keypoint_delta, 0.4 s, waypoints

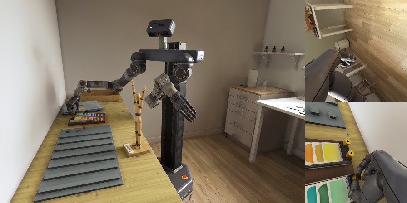R -598 484 1344, 0 100 1, -46 1 -89, 4, tips 18 34 105, 18 62 108, 6 43 74, -10 40 65, -21 39 59. L 204 348 993, 69 65 31, -15 -29 95, 96, tips 15 12 123, 21 -106 124, 4 -106 125, -13 -107 122, -28 -104 102. Base. Camera 533, 0 27 96, 100 -1 0

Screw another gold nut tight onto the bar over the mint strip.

R501499500507500488497500510t502517491i503484490m500500497r500500497l501501497 L500500500501500500501500500 B500500500
